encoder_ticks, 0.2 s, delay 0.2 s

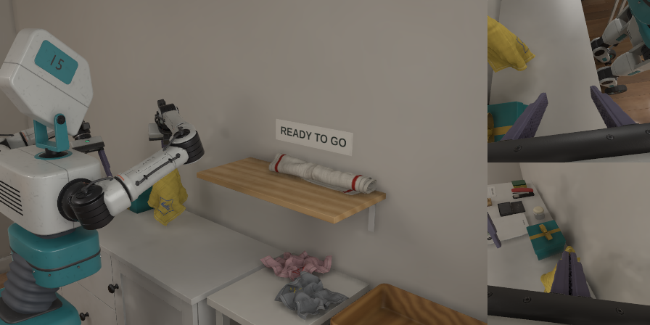R joints 110 7 -92 73 -80 49 11, 580 167 337, 39 63 -67, 85 -53 0, 2. L joints 65 82 -49 100 -60 96 -68, 389 348 221, 0 -53 -85, -100 0 0, 85. Torso joints 302. Base. Camera -529 -1360 839, 68 68 -29, 71 -71 -1
3298,2130,1001,2878,1142,2605,2176,2,2787,2984,1493,3183,1370,3138,1276,85,302,0,0,2048

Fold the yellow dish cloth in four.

3306,2219,953,3047,1090,2560,2272,0,2788,2984,1493,3183,1369,3138,1276,85,302,0,0,2048
